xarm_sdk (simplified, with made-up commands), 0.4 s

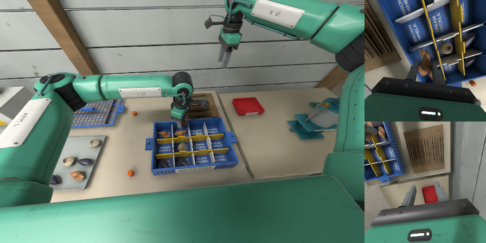R 678 -246 302, 1 0 -100, 100 1 1, 50. L 481 -37 118, 0 1 -100, -87 50 0, 35. Base. Camera 128 -7 580, 61 -6 -79, -9 -100 0
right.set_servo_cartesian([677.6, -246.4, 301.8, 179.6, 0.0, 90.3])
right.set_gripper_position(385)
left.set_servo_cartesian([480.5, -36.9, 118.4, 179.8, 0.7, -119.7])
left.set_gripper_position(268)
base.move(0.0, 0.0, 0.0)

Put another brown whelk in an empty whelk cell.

right.set_servo_cartesian([677.4, -246.6, 302.4, 179.6, -0.1, 90.4])
left.set_servo_cartesian([482.7, -116.1, 102.4, 180.1, 0.5, -119.7])
left.set_gripper_position(220)
